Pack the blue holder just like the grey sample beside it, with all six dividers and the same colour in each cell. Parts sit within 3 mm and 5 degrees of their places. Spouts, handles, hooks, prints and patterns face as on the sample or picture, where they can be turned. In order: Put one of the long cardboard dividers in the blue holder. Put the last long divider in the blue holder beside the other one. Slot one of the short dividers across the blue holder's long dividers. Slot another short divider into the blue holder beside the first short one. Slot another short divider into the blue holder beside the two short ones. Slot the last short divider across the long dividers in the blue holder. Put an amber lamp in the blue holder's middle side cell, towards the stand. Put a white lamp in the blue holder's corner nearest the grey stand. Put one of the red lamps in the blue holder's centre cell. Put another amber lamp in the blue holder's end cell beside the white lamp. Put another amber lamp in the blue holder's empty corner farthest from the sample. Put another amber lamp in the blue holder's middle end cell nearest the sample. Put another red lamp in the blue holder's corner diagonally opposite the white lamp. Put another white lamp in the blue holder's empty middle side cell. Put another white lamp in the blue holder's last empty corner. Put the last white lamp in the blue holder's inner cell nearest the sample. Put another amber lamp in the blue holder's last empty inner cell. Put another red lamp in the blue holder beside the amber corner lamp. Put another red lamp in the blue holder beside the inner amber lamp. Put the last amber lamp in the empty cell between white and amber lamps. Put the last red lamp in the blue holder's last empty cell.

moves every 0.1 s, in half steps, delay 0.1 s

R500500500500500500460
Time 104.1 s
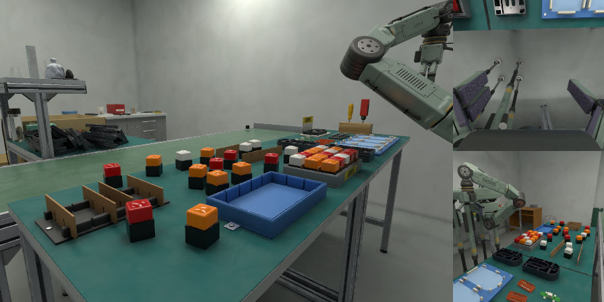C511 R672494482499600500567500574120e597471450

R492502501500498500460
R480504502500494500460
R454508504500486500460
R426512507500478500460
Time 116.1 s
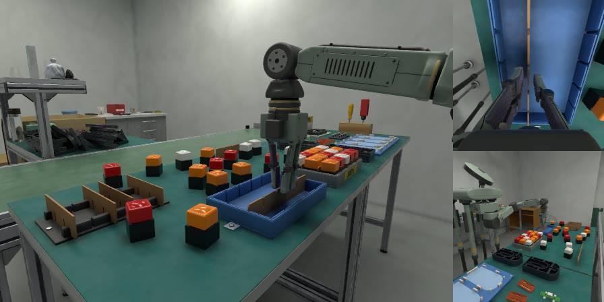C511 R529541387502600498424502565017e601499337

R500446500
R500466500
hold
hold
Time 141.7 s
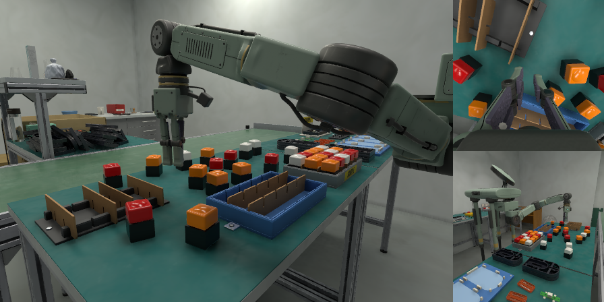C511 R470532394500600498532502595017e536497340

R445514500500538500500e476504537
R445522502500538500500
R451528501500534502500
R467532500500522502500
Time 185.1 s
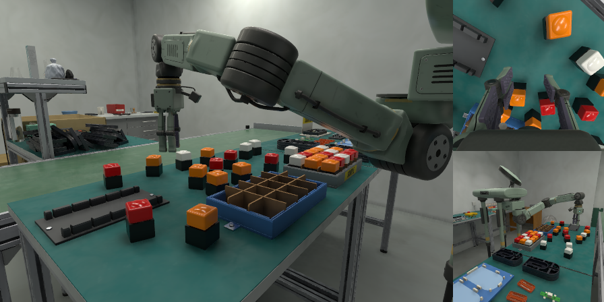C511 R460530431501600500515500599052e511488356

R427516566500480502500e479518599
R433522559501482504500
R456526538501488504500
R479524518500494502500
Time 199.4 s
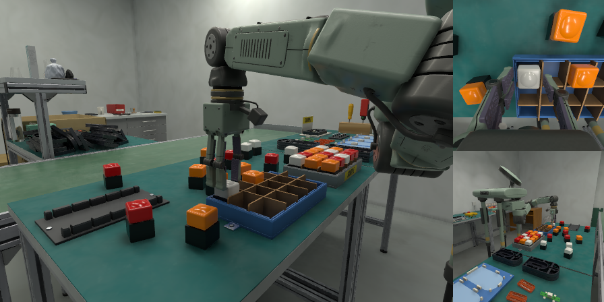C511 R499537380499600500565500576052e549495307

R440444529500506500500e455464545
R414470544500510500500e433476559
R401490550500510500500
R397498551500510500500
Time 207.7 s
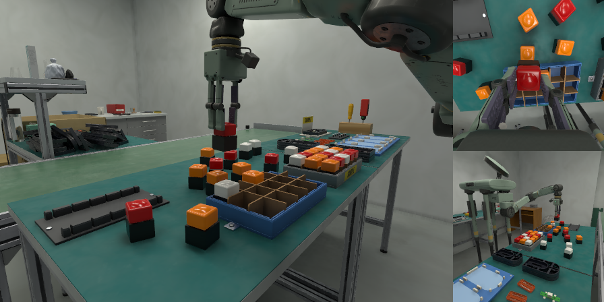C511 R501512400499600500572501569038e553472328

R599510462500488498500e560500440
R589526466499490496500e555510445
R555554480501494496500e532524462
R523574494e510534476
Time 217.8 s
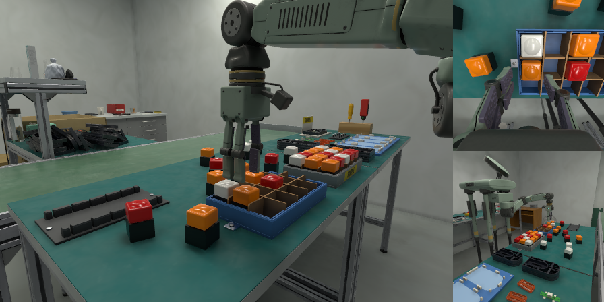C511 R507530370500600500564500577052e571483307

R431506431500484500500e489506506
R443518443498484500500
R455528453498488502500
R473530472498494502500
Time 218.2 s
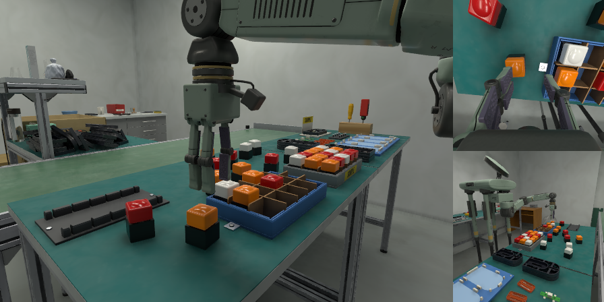C511 R493531356501600500554499584052e568484308

R488526488
hold
R500506500
R500500500
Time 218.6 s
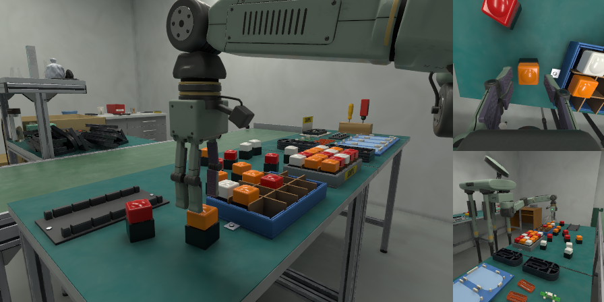C511 R489536352500600500552500586052e567488308

hold
R500502500
R502512500
R502522500502500498490
R502526500
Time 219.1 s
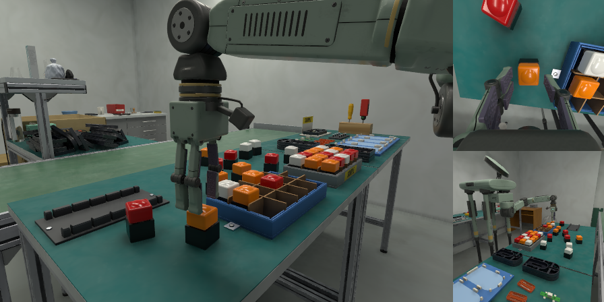C511 R489537352500600500552501586052e568488308

R500522500e502506498
hold
R500504500
hold
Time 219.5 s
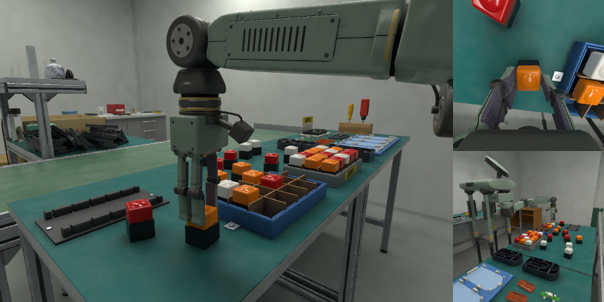C511 R490542352501600500552499586042e568490308

R500500500500498500460
R500500500500500500460
R500500500500500500460
R500500500500500500461
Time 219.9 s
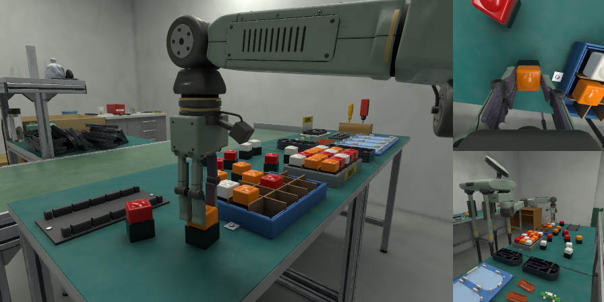C511 R490542352501600500551499586039e568490308

hold
hold
hold
hold
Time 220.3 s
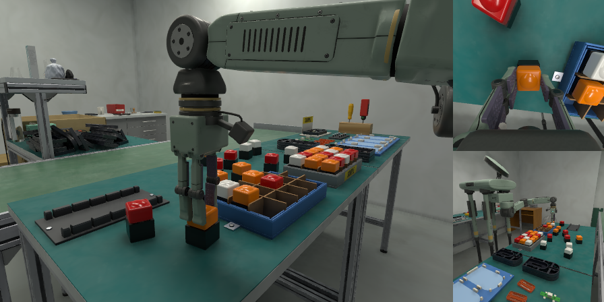C511 R490542352501600500551499586038e568490308

R500486500
R502468502
R505442503
R509418504e507456507
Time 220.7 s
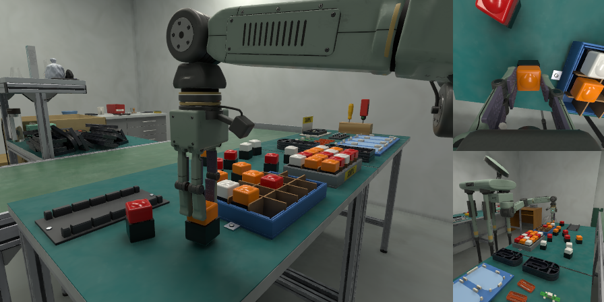C511 R490539352501600500551499586038e568489308

R522402510500504500500e512444508
R539404515500508500500e519450503
R564424527500512500500e531464492
R584454536500514500500e540478483
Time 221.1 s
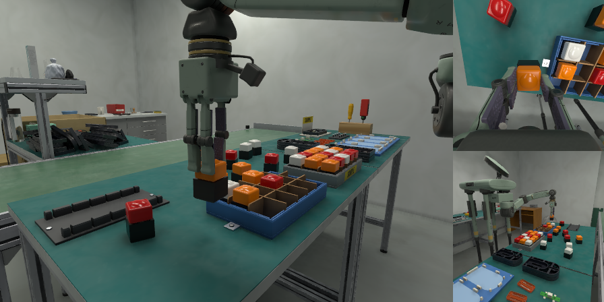C511 R495520354500600500554500584038e570479309

R595484542500516498500e541492478
R593508540500516498500e538504477
R568546530502512498500e528522477
R537574516e513536481
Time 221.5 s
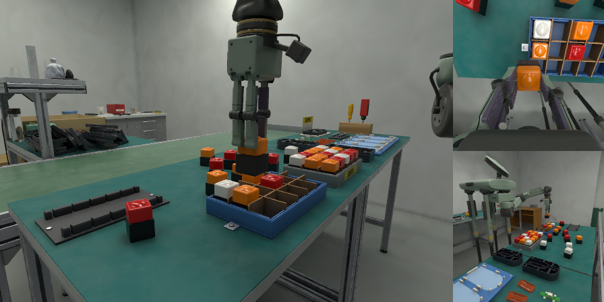C511 R513515362499600499563501578038e579476305

R513568506e502532489
R504546501
R502520500
R500506500
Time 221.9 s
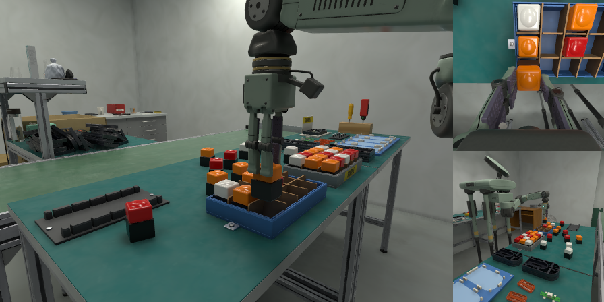C511 R518527365500600500564499576038e581482302

hold
hold
R502506498498502500500
R502512498
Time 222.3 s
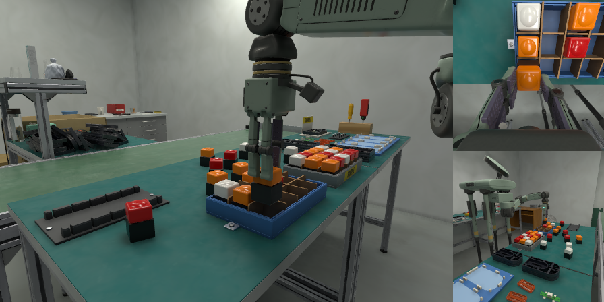C511 R518528365500600500564500576038e581483301

R502526498
R502538500
R500544500
R500540500
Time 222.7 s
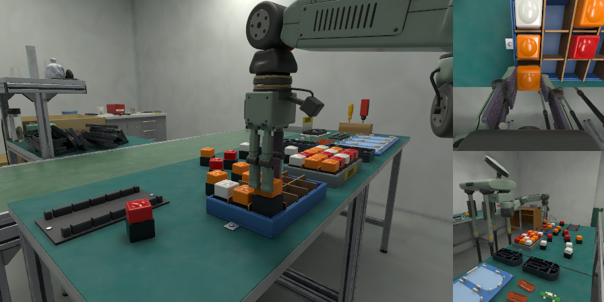C511 R518534364500600500565500576038e581486301

R500532500e500510498
R500520500500500500510
R500510500500500500509
hold
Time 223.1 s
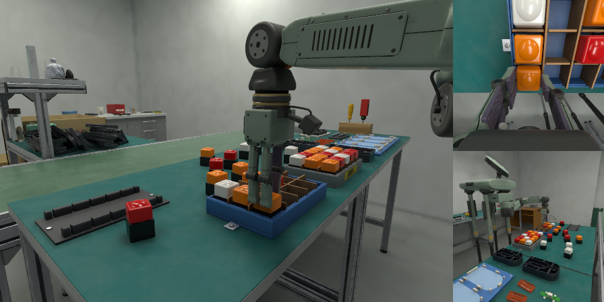C511 R518540364500600500565500576041e581488300

hold
hold
hold
R500486500500500500505
R500470502
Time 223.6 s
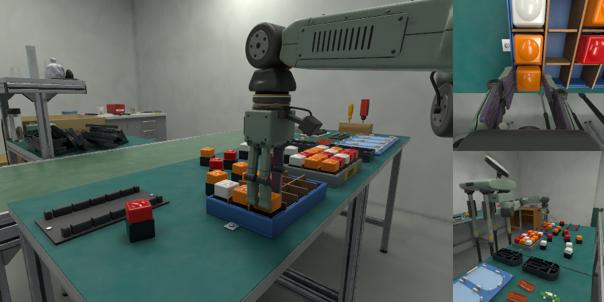C511 R518540364500600500565500576047e581489300

R497446509
R492432524500498500500e481460520
R481442554500494500500e456458536
R473468584500492500500e434464551
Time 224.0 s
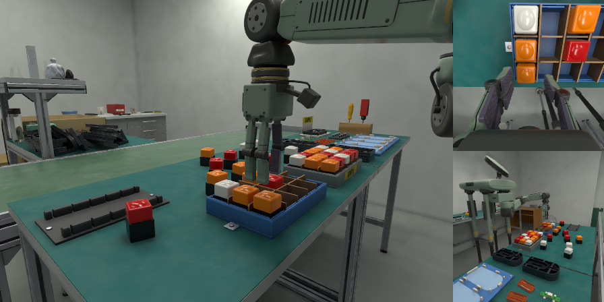C511 R517529368500600500564500577052e579484302

R468488603500490498500e420472563
R467496608500488500500e421478569
R466500604500490500500e427484570
R466502606500490500500e430484576
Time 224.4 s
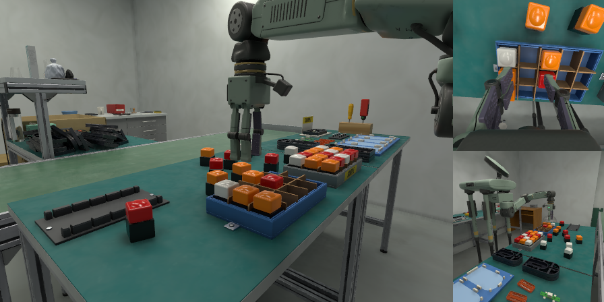C511 R510526389501600499558500581052e564477315

R468502605500490502500e437488577
R466500606502490502500e440492582
R466500604502490502500e444496585
R466502604500488502500e449496590
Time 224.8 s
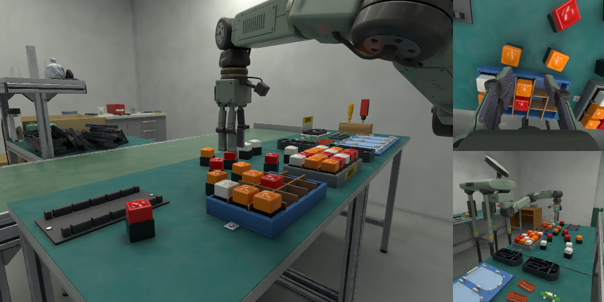C511 R503526412501600499552500585052e549474332

R466502606500488502500e454496596
R465500608500490502500
R466502606502490502500
R466504606502490502500
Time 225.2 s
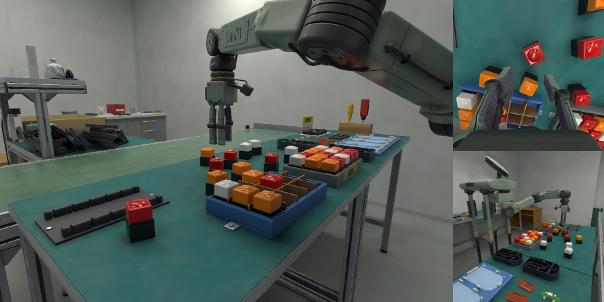C511 R496526434501600499545501589052e539474353

R464506606500490502500e477508610
R464508606500490502500e484508615
R466512604500488502500e490514616
R467520599500488502500e498522614
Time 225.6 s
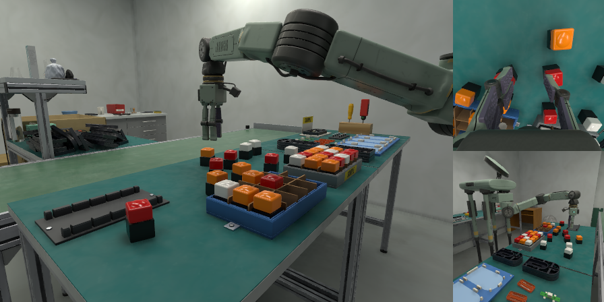C511 R489527457501600499538500593052e534476377

R469532589500492502500e503530605
R475542574500494502500e506534588
R482542546e504530554
R491534516502498502500e498518513
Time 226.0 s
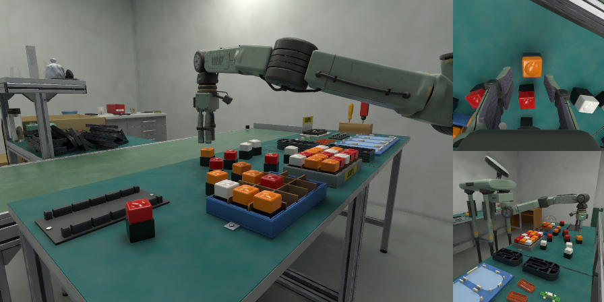C511 R484534475501600499532501595052e534482400

R494520501
hold
hold
hold
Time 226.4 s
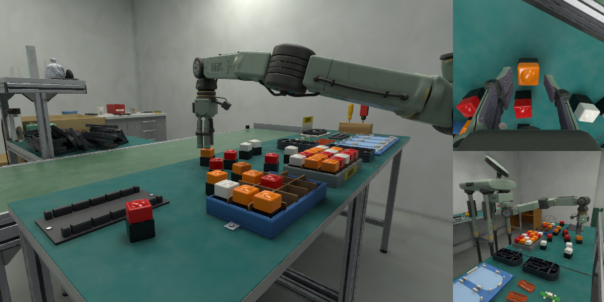C511 R483537476501600500532500595052e534484402

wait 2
R502510500
R502520500500500500490
R500524498
R500518498
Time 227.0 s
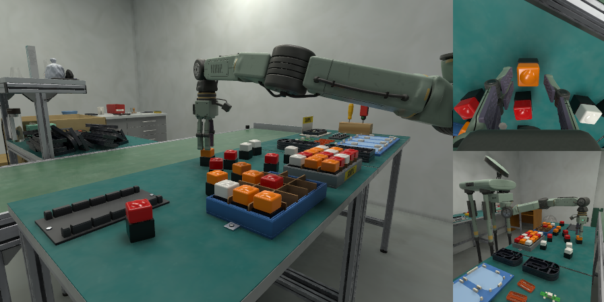C511 R483539476500600500532500595051e534485401

R500510500
hold
hold
R500500500500500502460
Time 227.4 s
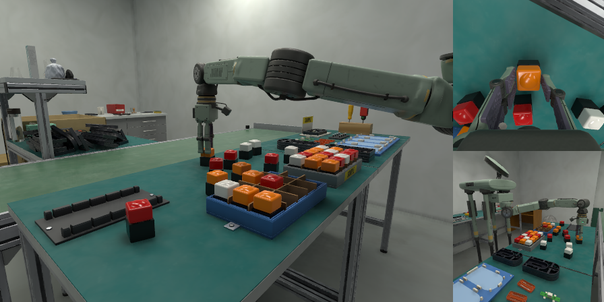C511 R483542475500600500532500595042e533487401

R500500500500500502460
R500500500500500500460
R500500500500500500461
hold
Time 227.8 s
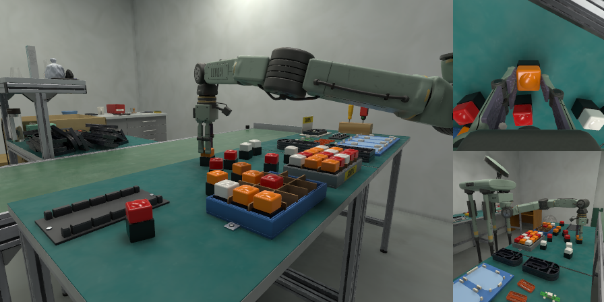C511 R483542475500600500532500595038e533486400

hold
hold
hold
R502488500
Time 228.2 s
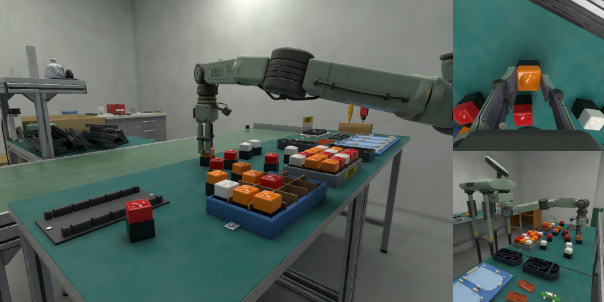C511 R483542475500600500532500595038e533486400

R502474498
R508448490
R518430478500502498500e506460477
R534424461500506500500e503450451
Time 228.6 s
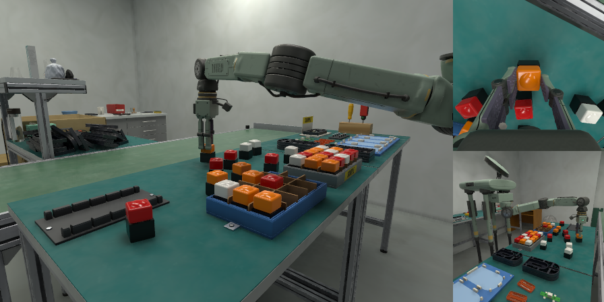C511 R484536475500600500532500595038e533484399

R547432445500510500500e503452424
R557448433500512498500e504460410
R564464425500512498500e507468403
R569478420500514498500e512476398
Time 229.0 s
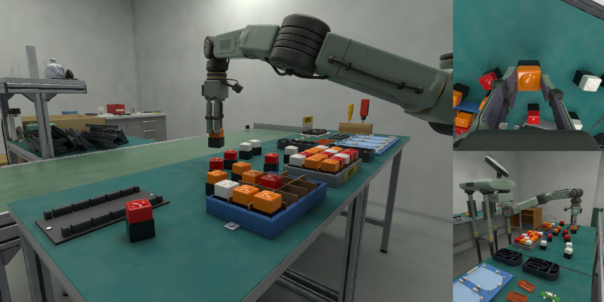C511 R493522464499600500537500593038e535474384

R571486418500514498500e516480399
R571494418499514496500e521486405
R569498420498514498500
R569500420498514498500
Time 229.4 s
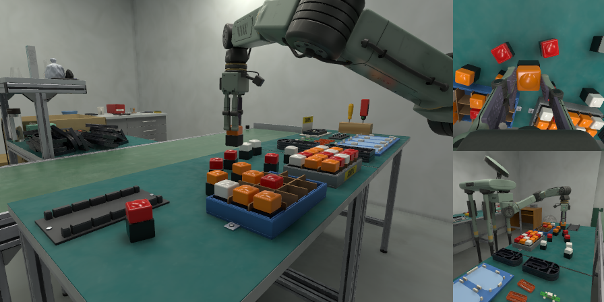C511 R507519447499600501547500589038e538469362

R569500420500514498500e533498411
R571502418500514498500e539500410
R571504420500512498500e542504415
R569510420500512498500e544514417
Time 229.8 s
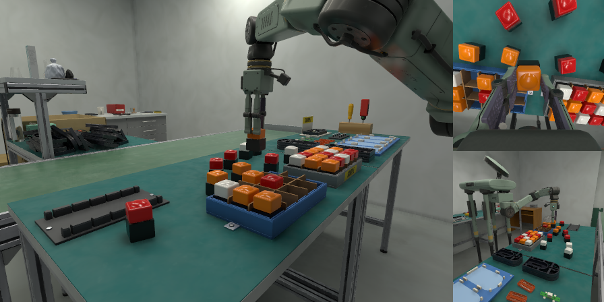C511 R522519430498600500555501583038e545469343

R567516423500514498500e545520421
R561526430500512498500e540526432
R549532444500510498500e534526443
R530534466
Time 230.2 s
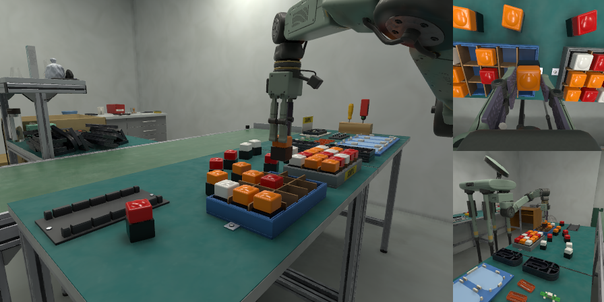C511 R536522414498600500563501578038e555472326

R512528486500502498500
R503516495
R500504500
R500500500
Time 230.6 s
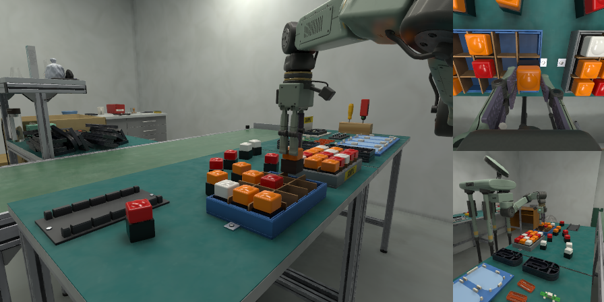C511 R540528409499600500565500576038e558476321

hold
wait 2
R500504498500502500500
R498512498
R498526498
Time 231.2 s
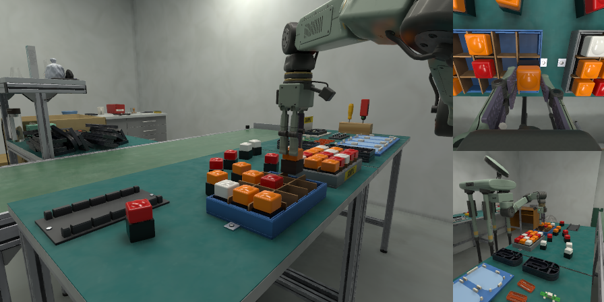C511 R540528409499600500565500576038e558476320

R500538500
R500542500
R502540500e498514498
R500530500e500508498
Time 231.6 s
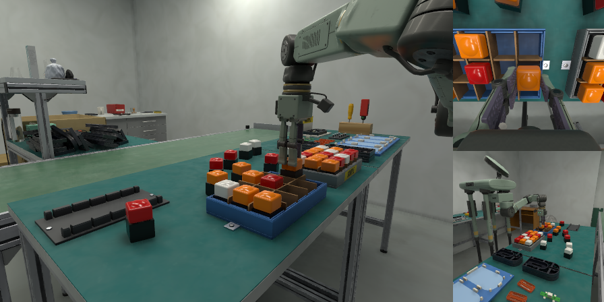C511 R540535409500600500565500576038e557480320

R500520500500500500510
R500510500500500500509
hold
R500500500
